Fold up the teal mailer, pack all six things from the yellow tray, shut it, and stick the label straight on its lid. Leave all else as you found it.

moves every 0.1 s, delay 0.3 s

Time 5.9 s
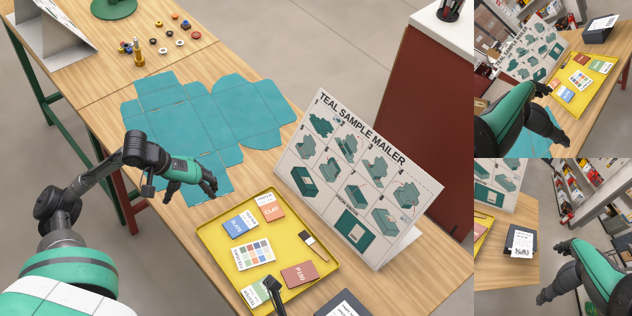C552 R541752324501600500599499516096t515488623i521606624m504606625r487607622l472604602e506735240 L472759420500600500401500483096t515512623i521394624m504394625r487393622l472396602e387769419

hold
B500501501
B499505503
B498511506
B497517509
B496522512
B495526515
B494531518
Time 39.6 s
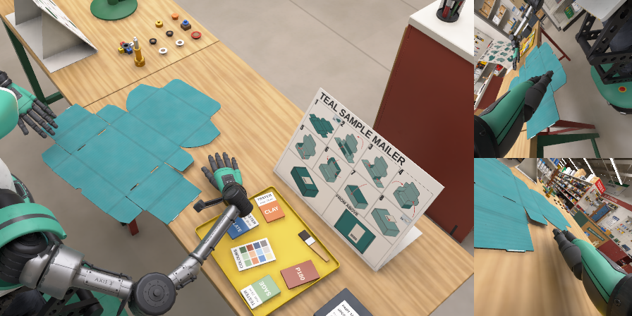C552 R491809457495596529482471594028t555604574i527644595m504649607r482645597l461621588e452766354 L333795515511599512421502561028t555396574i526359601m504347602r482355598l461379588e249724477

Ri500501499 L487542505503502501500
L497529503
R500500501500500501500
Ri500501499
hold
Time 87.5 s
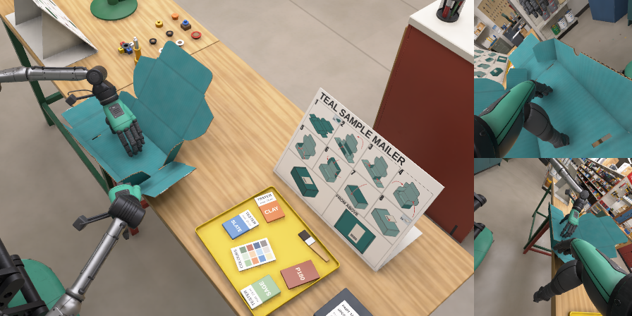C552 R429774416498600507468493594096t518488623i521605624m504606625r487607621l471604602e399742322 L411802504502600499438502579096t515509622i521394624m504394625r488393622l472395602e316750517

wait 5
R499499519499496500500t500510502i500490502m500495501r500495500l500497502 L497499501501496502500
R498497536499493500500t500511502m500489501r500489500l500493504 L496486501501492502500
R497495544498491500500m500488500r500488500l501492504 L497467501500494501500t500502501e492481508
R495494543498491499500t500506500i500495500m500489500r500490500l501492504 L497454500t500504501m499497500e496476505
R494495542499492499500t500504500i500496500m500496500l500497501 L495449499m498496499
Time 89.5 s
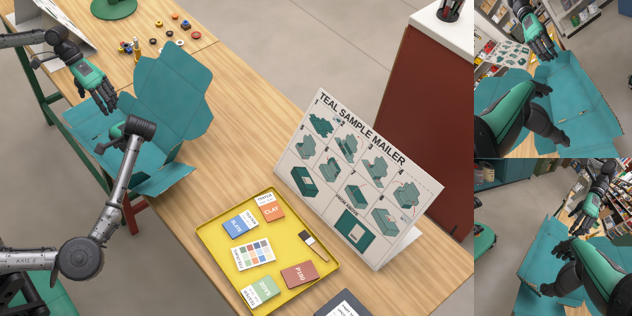C552 R423772471498600500438499579069t515506625i521590626m504590626r487592621l472593608e414749382 L389775522505600498419506558096t515512623i521394624m504394625r488393622l472395602e285739529

R500545515 L473520538498486496500
R503551505 L474519537498486496500
R503549502 L476517534498487496500
R501536501501500500500 L485511522499491498500
R501521500 L494504508
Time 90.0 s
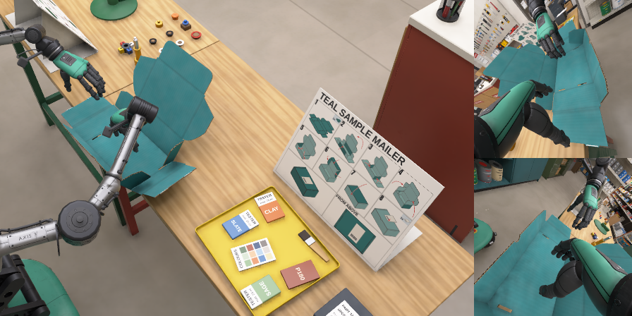C552 R420788487500600499432501574073t515503625i521591626m504591625r487592621l472593608e409754397 L374785543514599496407514534096t515512623i521394624m504394625r488393622l472395602e266743529

R501513500e499502498
R500513499
R500512498
hold
R501512499
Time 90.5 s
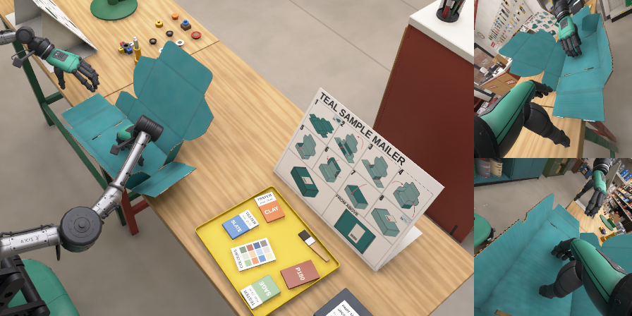C552 R421801488500600500432500574073t515503624i521590626m504590625r487592622l472593608e408758397 L369789550517598496405517524096t515512623i521394624m504394625r488393622l472395602e262744529

Ri500501499m500502501
Rt500501500
Rt500502500
Ri500501500 L502500501
Rm500503502 L503500501
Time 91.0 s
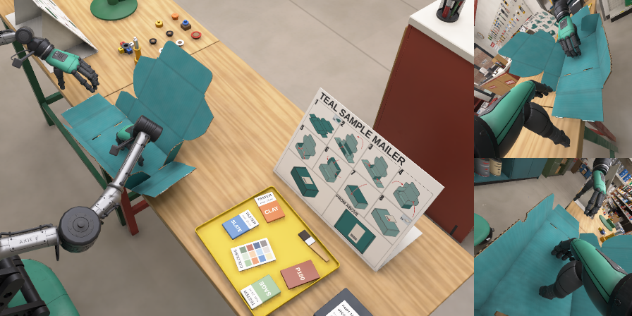C552 R421801488500600501432500574073t515502624i521590625m504589625r487592622l472593608e407758397 L369789550517598496405517524096t515512623i521394624m504394625r488393622l472395602e262744529

Rm500504502 L503500501
Rt501503500
hold
Rt501503501m500504502
Lt505497501i500497499m500499500l500501501
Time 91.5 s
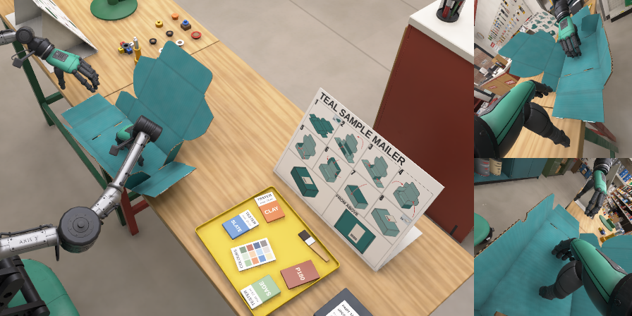C552 R421801488500600501432499574074t515502624i521591625m504589625r487592622l472593608e408758397 L369788550517598496405517524096t515512623i521394624m504394625r488393622l472395602e263744529

Rt500504501m499505502 Lt533477502i502488494m500491499r499497499l499500500
Lt556446489i504473484m500478494r498488496l497496498
Lt554420469i505468477m500468488r497475488l493490492
Lt518410453i504474479m501469484r496472483l491486489
Rt501504500 Lt489432460i502487488m501475483r497480486l491485486
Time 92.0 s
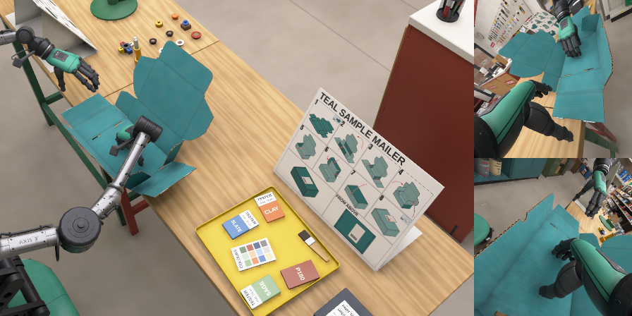C552 R421801488500600501432499574073t515502624i521591625m504590625r487592622l472593608e408758397 L369788550517598496405517524093t547492625i522385620m504385624r487389621l472396602e263744529

Rm500506501 Lt478463478i501494494r498490491l494491490
Lt483486493i501494493m500492492r499492491
Rm500506502 Lt491495498m500497497l499498497
L506510507l499499498
L515527517r500498499l499496495
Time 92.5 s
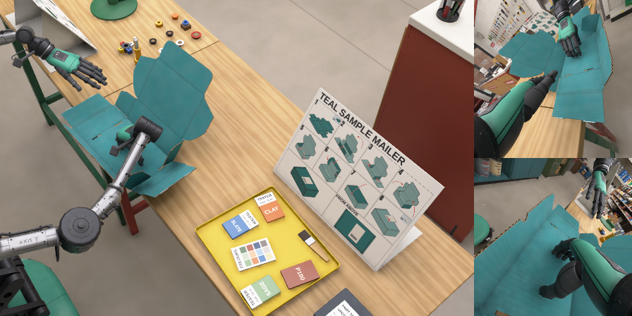C552 R421801488500600501432499574073t515503624i521591625m504590625r487592622l472593608e408758397 L369788550517598496405517524030t560399576i526360601m505348604r483360602l461381590e263744529

L522540523499501500500
L526544524499502500500e541517500
L528539516500503499500
L530530503501505499500
Rm499506502 L523518492501505500500
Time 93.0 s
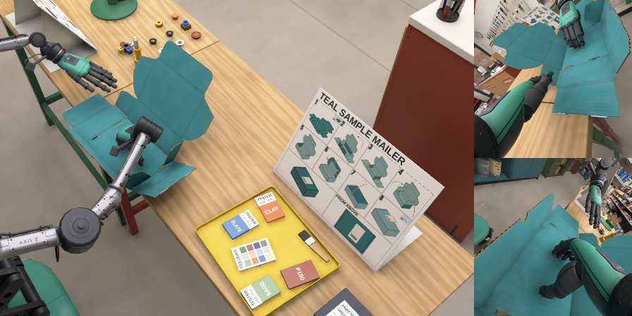C552 R421801488500600501432499574073t515503624i521591625m504590625r487592622l472593608e408758396 L377802558516598495405517526029t555396574i526359600m505347602r483355597l461380589e276750529

Rt500504501m499506501 L509507485
L497496480i500499498m504497497
Rm499508501 L489490476i501499498m506495495
Rm500509501 L489489471i501499497m509496496r500499499
L493490468i500499497m510496496r500500499
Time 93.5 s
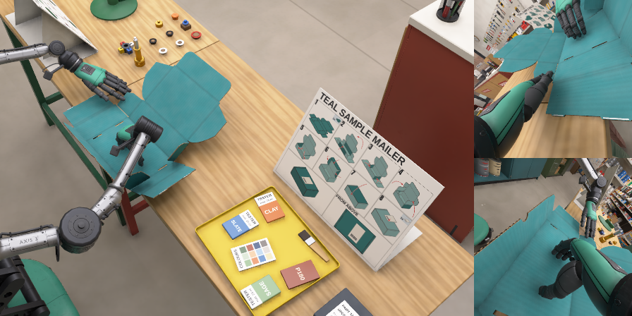C552 R421801488500600501432499574073t516502624i521591625m504589625r487592622l472593608e408759396 L383809556518598494406519529027t555396574i526357598m495351606r482355598l461380588e282754528

Rt500504500 L495492466i499499497m509496496r500501500e482489501
Rm501508501 L494496463i499499496m509497496r500501500
L497498466m508497496
Rt499503500 L506499471i497499496m510498497
L515500478i496500498m516497496
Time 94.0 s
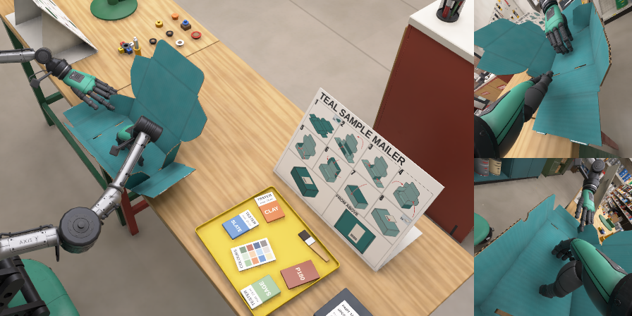C552 R421801488500600501433499574072t516504625i521591625m504591625r487592622l472593608e408758397 L378804539517598495406518530029t555396574i529357598m498347603r482356597l461380588e270749529

Rm501509501 L520504481i495500499m520496496r501501501
L521509484m523495495
L522511489i490502503m521496495r502499500
L516507497i498501504m509499497
Rm501507502 L507504499i500501503m505500499
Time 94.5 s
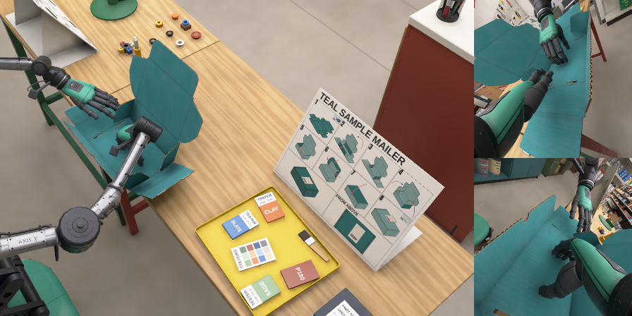C552 R421801488500600501433499574073t516503624i521591625m504591625r487592622l472593608e408758396 L384805529518598494406519530031t555396574i528356593m510345600r482356598l461379588e273750529

Rt498502501 L496499503m503500499
L484493507m500501501
Rt497502500 L475492514i499502502m498501501e477492501
L472496522i499500501m497500501e477492500
Rt498500500i500499501m500504501 L472492526500502501500m494500501
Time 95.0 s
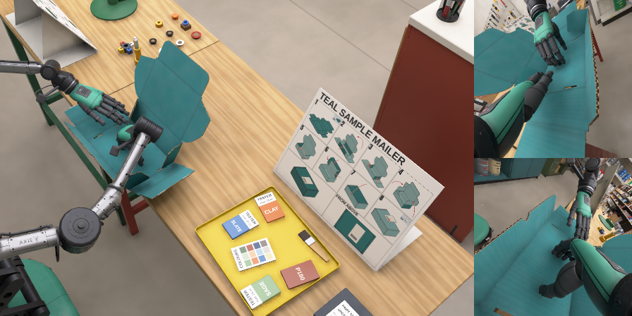C552 R421801488500600501433499574073t516504625i521591625m504591626r487592622l472593608e408758396 L385805528517598495407518531030t555396574i528357596m516345598r483355597l461379588e274750529

Rt499504500i500496501m500499500 L472481524501504503500i500500501m491501503
L482471515503506503500i500499500m491502503
Rm500499500 L501465502505507502500
Rt499505500i500499500 L516463491506508501500
Rt499504501 L524463485507508500500i500500499
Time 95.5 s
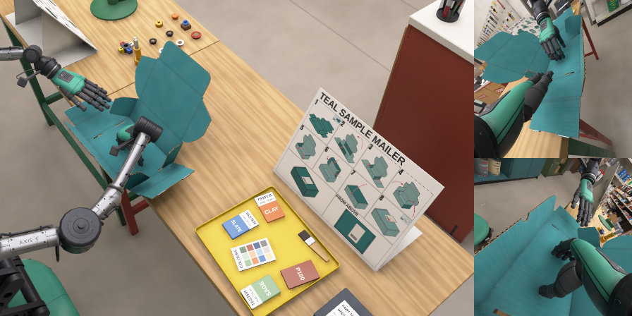C552 R421801488500600501433499574072t516502624i521589626m504590625r487592622l472593608e408758397 L371796539515599496408515536030t555396574i527357597m507346601r483355597l461379588e264745529

Rt499503501i501500500 L527465484507508499500i500499498
L527465484507507499500i500499499e525487502
Rt499503500i500501500 L527466484507507499500i500500501e526484501
Rt499506500i500499500 L527466484507507499500
Rt499508500i500498500m500499500 L522474488505506499500
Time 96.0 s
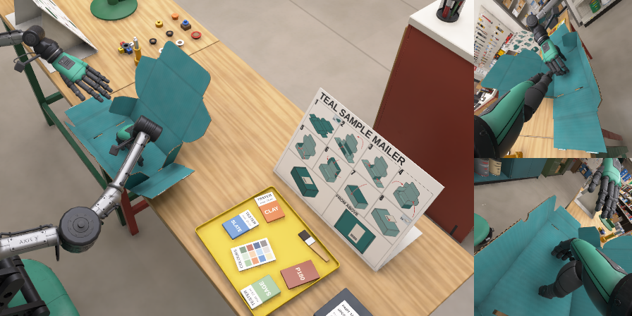C552 R421801488500600501433500574072t516502625i521589626m504589625r487592622l472593608e408758397 L382776532516599506414510551030t555396574i527355595m504347602r483355597l461379588e274740530

Rt499507500i500498500 L511487495503503499500
Rt499505500i500499500m500499500 L503498500
Rt499504500m501500501 Ll500501500
R501512498t499504500i501500500
Rt499503500
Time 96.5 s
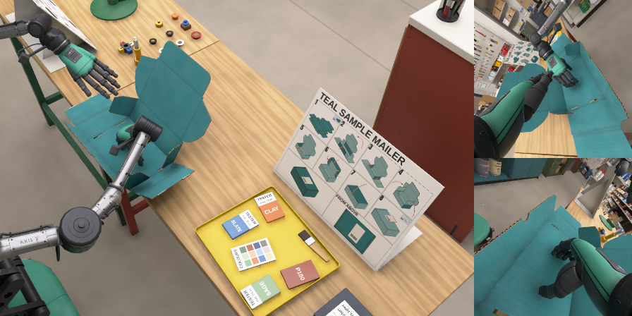C552 R421801488500600501432500574072t516502624i520589625m503590624r487592622l472593608e408758397 L390765527518597513419507558030t555396574i527356597m504347602r483355597l461379588e283736530

Ll499496495
Ri500501500 L501502501
Ll499496495
hold
Rt499502500
hold
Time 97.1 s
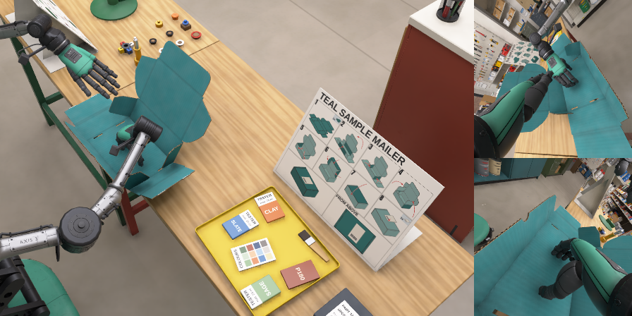C552 R421801488500600501433499574073t516502624i521589625m504590625r487592622l472593608e408759397 L390765527518597513419507558030t555396574i527356597m504347602r483355597l461380588e283736530

Li500499498
Lt511507504i499504504m500502502r500501500
Lt523532520i497515514m500513511r501506506l500498497
Lt515562539i496524521m500526518r503518515l503503503
Lt481586546i495532522m500538519r504527519l507507507
Lt442588532r504526517l510514512
Lt445560513i498516507m500521506r502520510l507510508
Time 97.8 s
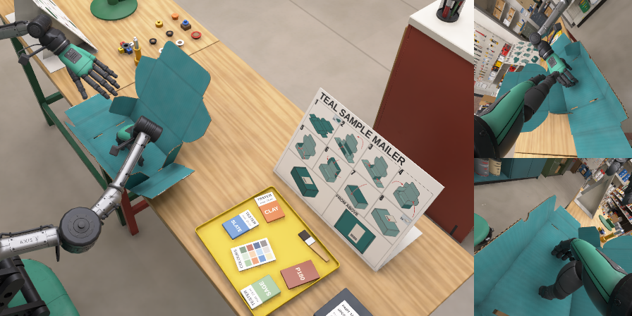C552 R421801488500600501433499574073t516502624i521589625m504590625r487592622l472593608e408759397 L390765527518597513419507558044t576423592i524369610m504359612r484361604l461381590e283736530

Lt469529500m500510502r501513505l504507505
Lt488512497r500507502
Lt494505498
Lt495503499
Ll501500500
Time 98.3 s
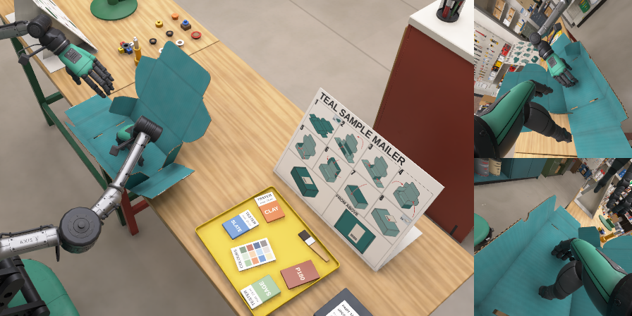C552 R421801488500600501433499574073t516502624i521589625m504590625r487592622l472593608e408759397 L390765527518597513419507558096t520509624i521398625m504393625r487393622l471395602e283736530

hold
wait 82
L514506503502506500500t500490501i500503500m500506500r500506500l500504502
L527512505504513500500t500484501i500508500m500512500r500511500l500508504
L533516505505516499500t499484501i500508499m500512500r500512500l500508504
L532516505506515499500t499487500m500512500r500511500
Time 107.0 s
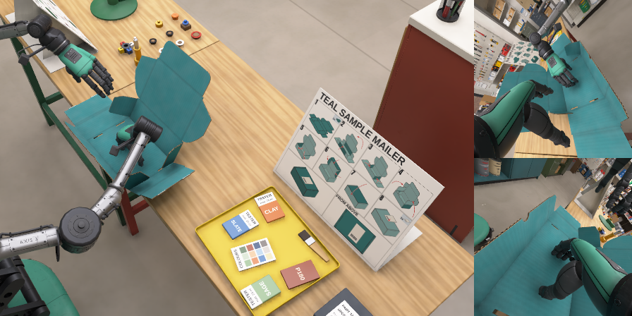C552 R421801488500600501433499574073t516502624i521589625m504590625r487592622l472593608e408759397 L390766527518597513419507559096t516512623i521399626m504393625r487393622l472395602e285736529

L529518505506513499500i501506499m500512500r500512500l501505502
L526522506504511499500t500493500i501511500m500512500r500512500l501509503
L519526506502507499500t500494500i500503500m499500500r500506500l500509503
L512527506t501484499i500506500m499500500r500503500l500508502
L507523505t500498500m500504500r500503500l500506500e506506497
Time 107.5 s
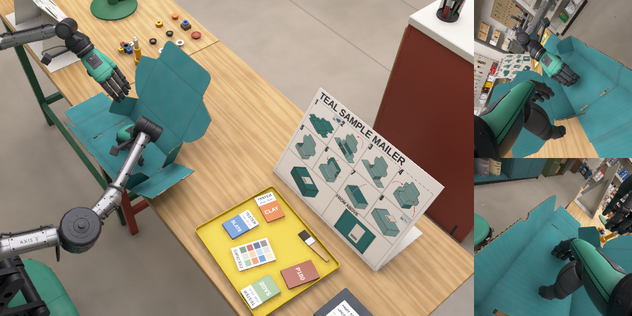C552 R421801488500600501433499574073t516502624i521589625m504590625r487592622l472593608e408759397 L406774530523596517438501579065t515492624i521411625m504412625r487412622l472405607e305740524

L505519504t501496500i500505500m500504500l500504500e504502498
L505516504t501487498i500511499m500508499e504504497
L505516503t500503500i500501500m500502500
L504510502
Lt499511501
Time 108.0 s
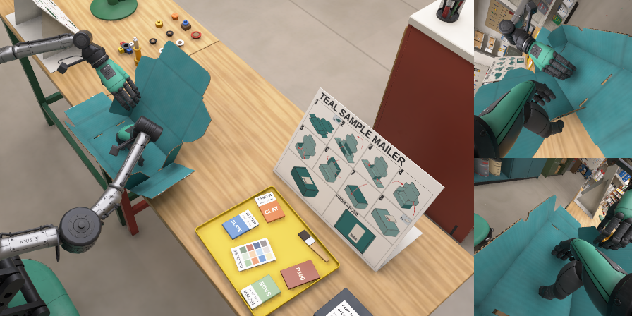C552 R421801488500600501433499574073t516502624i521589625m504590625r487592622l472593608e408758397 L411786532524595517441500581050t515483624i521419625m504418625r487419622l472417609e310743521

hold
Lt500497500i500503500m500503500r500503500l500502500
Lt500495500i500505500m500505500r500505500l500505500
Lt500495500i500505500r500505500
Lt500496500i500505500m500505500r500505500l500505500
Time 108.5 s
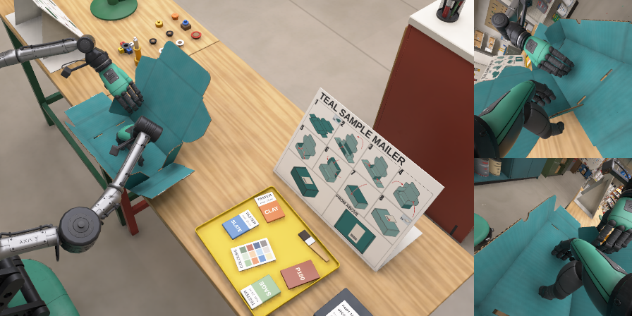C552 R421801488500600501433499574073t516502624i521589625m504590625r487592622l472593608e408758397 L412789533525595517441500581051t515486624i521420625m504420625r487419622l472417609e311745521

Lt500496500i500505500m500505500r500505500l500505500
Li500505500m500505500r500505500l500505500
Lt500496500i500505500m500505500r500505500l500505500
Lt500496500i500505500m500505500r500505500l500505500
Lt500496500i500505500m500505500r500506500l500505500
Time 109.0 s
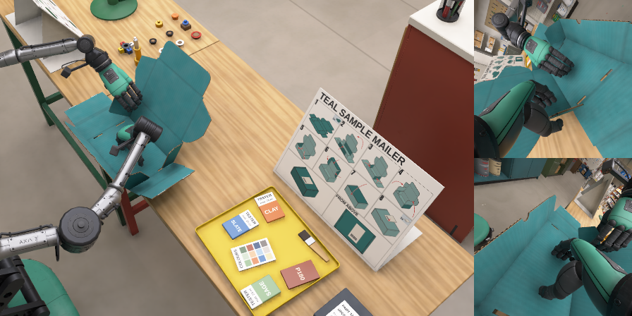C552 R421801488500600501433499574073t516502624i521589625m504590625r487592622l472593608e408758397 L412789533525595517441500581035t515479624i521428625m504428625r487428622l472426609e311745521

Lt500496500i500505500m500505500r500506500l500505500
Lt500496500i500505500m500505500r500506500l500505500
Lt500496500i500505500m500505500r500506500l501506500
Lt500495500i500505500m500505500r500506500l501506500
Lt500495500i500505500m500505500r500506500l500506500
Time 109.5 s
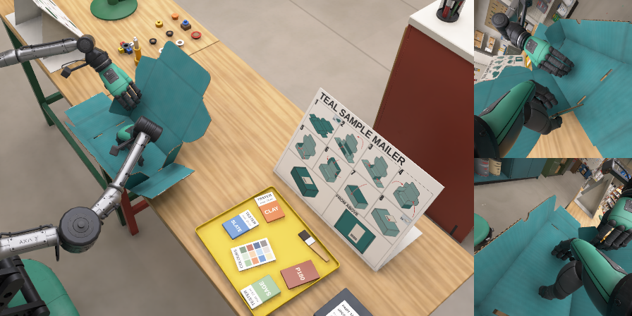C552 R421801488500600501433499574073t516502624i521589625m504590625r487592622l472593608e408758397 L412789533525595517441500581023t515473624i521436625m504436625r487436622l472433609e311745521

Lt500495500i500506500m500505500r500506500l500505500
Lt500495500i500506500m500505500r500506500l500505500
Lt500495500i500506500m500505500r500506500l500506500
Lt500499500i500506500m500505500l500505500
Lt500497499i500502499m500501500r500504500l500506500
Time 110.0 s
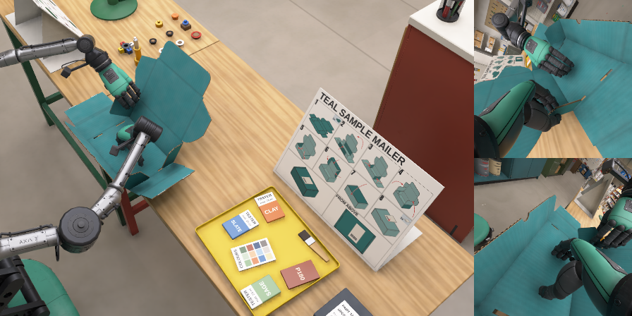C552 R421801488500600501433499574073t516502624i521589625m504590625r487592622l472593608e408758397 L412789533525595517441500581009t515467625i521444626m504443625r487445622l472442609e311745521

Lt501488496i499506497m500501498
Lt502475490i499513494m500506497r500504499l500503500
Lt504468485i499515492m501509496r501506497l501503500
Lt504469486
Lt503469486i499515492
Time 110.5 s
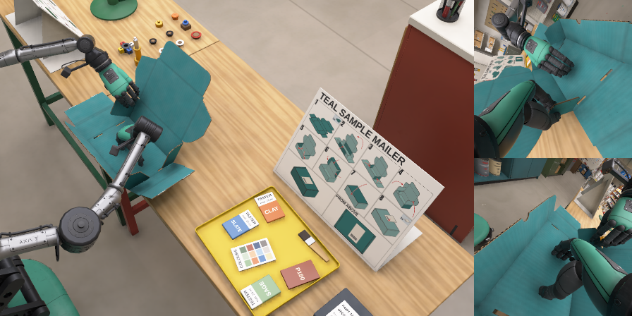C552 R421801488500600501433499574073t516502624i521589625m504590625r487592622l472593608e408758397 L412789533525595517441500581000t515464624i521451625m504448624r487450622l472449609e311745521

Li501518492
Lt503472487i502518492
Li501519491m500508496
hold
hold
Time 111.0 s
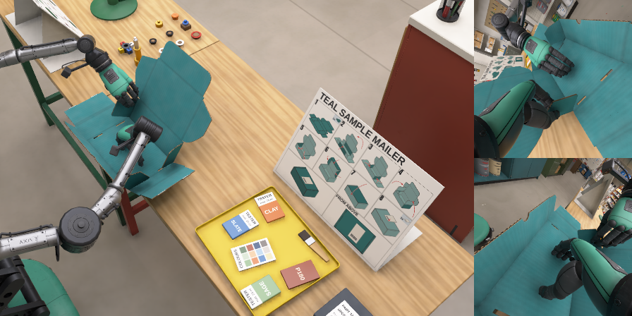C552 R421801488500600501433499574073t516502624i521590625m504590625r487592622l472593608e408758397 L412789533525595517442500581000t516461624i521449626m505449625r487451622l473451610e311745521

L498501498503495497500
L497501494506491493500
L495502492507489492500
L496502492508489492500
L496503492508489492500
L496503492507489492500i499517492m500509495
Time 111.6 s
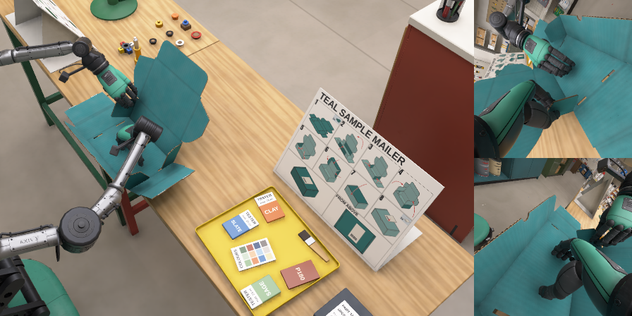C552 R421801488500600501433499574073t516502624i521590625m504590625r487592622l472593608e408758397 L412789531529592525435500576000t516461624i520449625m505449624r487451622l473451610e302745525

L496504492508490492500
L497504491508490493500
L497505491508489494500
L498505491508489494500
L499506491509489494500
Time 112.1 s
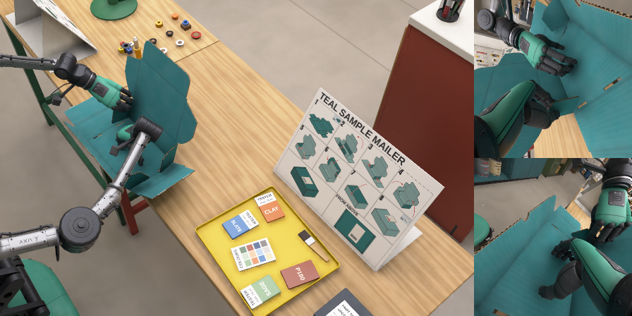C552 R421801488500600501432499574073t516502624i521590625m504590625r487592622l472593608e408758397 L410789527536582546422499563000t516461624i521449625m505449625r487450622l473451610e292743528

L499506492508490494500
L499507495505494496500
L500508497
L500510499499499500500
L500512499
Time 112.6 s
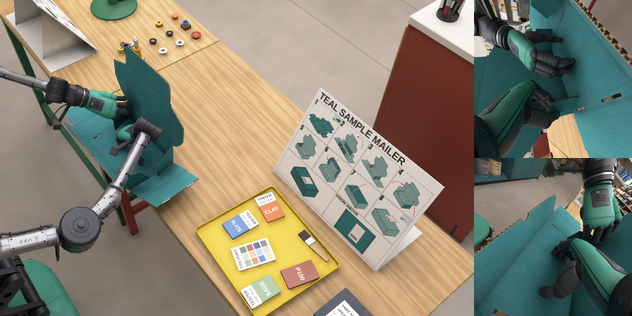C552 R421801488500600501432499574073t516502624i521590625m504590625r487592622l472593608e408758397 L409791524534569564412499548000t516461624i521449625m505449624r487450622l473451610e292747528

L500512500e501500500
hold
hold
L504508505493500507500
L508506508489500513500
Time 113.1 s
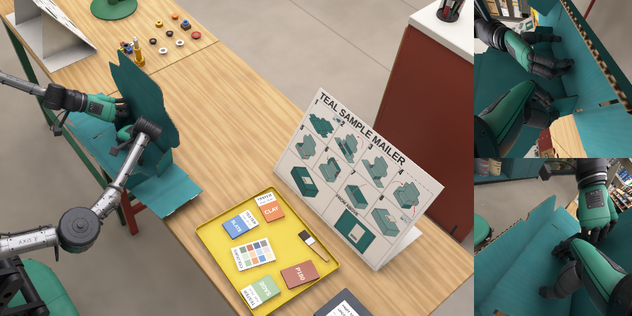C552 R421801488500600501433499574073t515502624i521590625m504590625r487592622l472593608e408758397 L408791523535567565412500547000t515461624i521449625m505449624r487451621l473451610e292747528

L511504511487500516500
L510504510487500515500
L506506507491500510500
hold
hold
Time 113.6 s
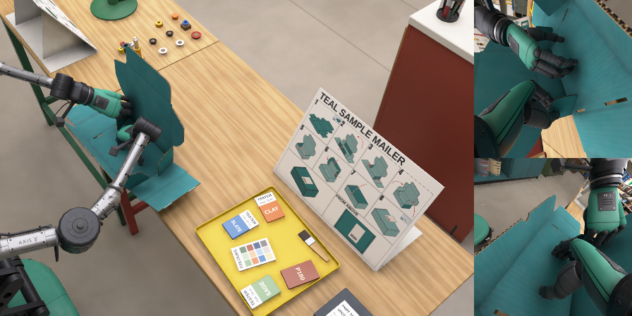C552 R421801488500600501433499574073t515502624i521590625m504590625r487592622l472593608e408758397 L411790525523580556412492548000t516461624i521449626m505450623r487452621l473451610e300741526

hold
hold
R500498498498502500500
R499482497498504500500t500501501m500500501
R500462497500504500500t500497501i500504501m500504501r500503501l500503499
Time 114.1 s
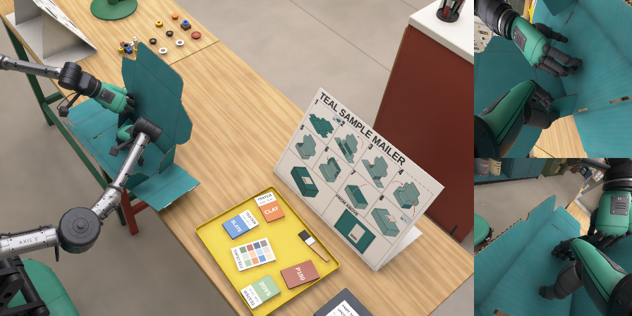C552 R421801488500600501433499574073t515502624i521590625m504590625r487592622l472593608e408758397 L412790526519583552413490548000t516461624i521449626m505450623r487452621l473451610e301740526

R501450495500503501500t500489500i500508501m500511500r500510501l500508496
R505450488500503501500t500486499i500514499m500515500r500514500l500510495
R510457480502504502500t500488498i500509499r500511499l500507496e510484480
R519476468504506503500i500507498r500506499l499506497e511495464
R526493458505508504500l499504498e509506453
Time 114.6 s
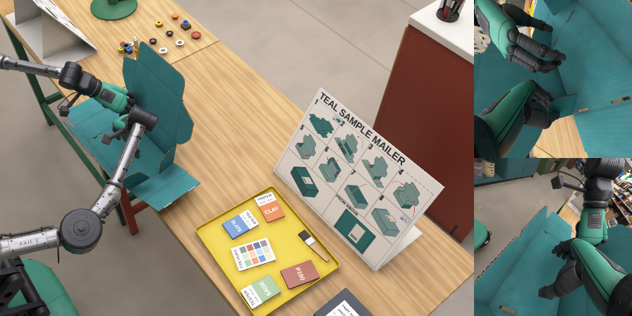C552 R421782484500600500438499578091t515494624i521599626m504600626r487601623l473598606e411752392 L412790526519583552413490548000t516461624i521449626m505450624r487452621l473451610e301740526

R530503453506508505500e505512449 L500509502499499501500
R530504453507508505500e501510450 Lt502472487m500509495r501503499
R529505453507508505500e497508452
R529505453506508505500e494506455
R529506453506508505500e493504459 Lm501508496
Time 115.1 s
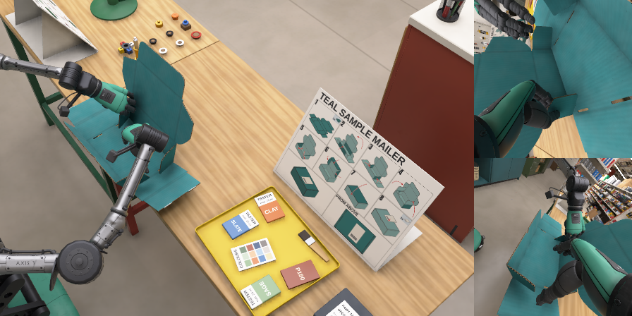C552 R433776463494599512449487585096t515488623i521604625m504606626r487607622l472604602e414754368 L412790526519583552413490548000t516461624i521449626m504450624r487452621l473451610e301740526

R529509453507508504500e491503460
R528512454508509504500
R526516455508510504500
R526521455508511503500
R525525456509512503500
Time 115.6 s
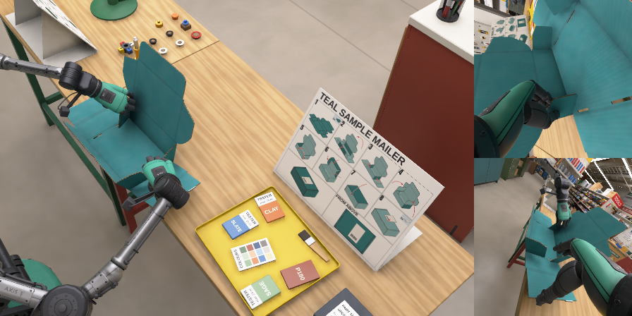C552 R448779437490596527464471589096t515488623i521604625m504606626r487607622l472604602e410756345 L412790526519583552413490548000t515461624i521449626m502450624r487451622l473451610e301740526

R522529459509512503500
R518534465509512503500e486500477
R505542482507510502500e488503484
R492546502504507501500e490509491
R483532518502504501500e495508497
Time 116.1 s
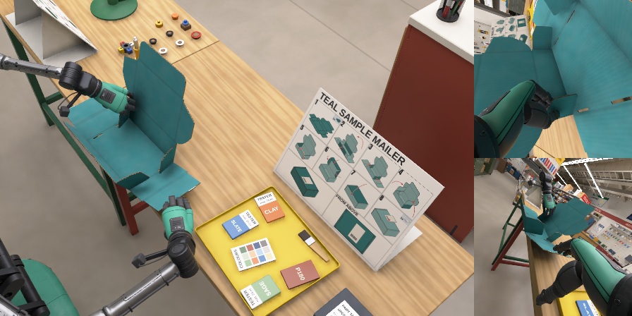C552 R460793415493589545486454588096t515488623i521604625m504606626r487607622l472604602e401757328 L412790526519583552413490548000t515461624i521449626m502450624r487451622l473451610e301740526

R481511526
R487490522501501500500
R491478514502502500500
R492470512502503500500
R489469516502504500500
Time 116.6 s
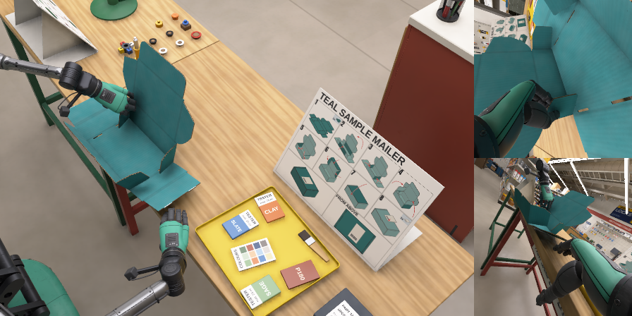C552 R453804422495586550493450586096t515488623i521604625m504606626r487607622l472604602e398759326 L412790526519583552413490548000t515461624i521449626m502450624r487451622l473451610e301740525

R486469521502506500500
R483471523502507500500
R479475526501509500500 Lt501473487i498518491m503509495
R477479527500510500500 L499509501
R478484525500511500500 L497510500501500498500
